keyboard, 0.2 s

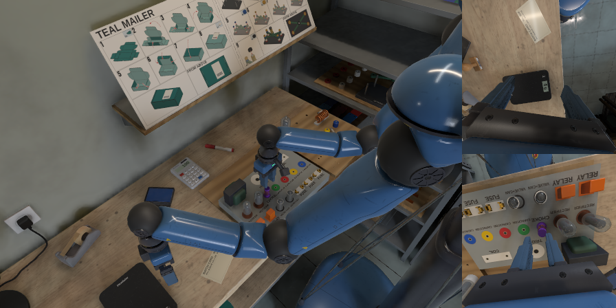R 70 936 737, 0 100 0, -72 0 -69, 29. L -232 835 387, 0 100 0, 40 0 -92, 94. Base. Camera 1880, -5 73 68, 100 7 0

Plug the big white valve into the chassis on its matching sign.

R> d12 r14 w38 z32
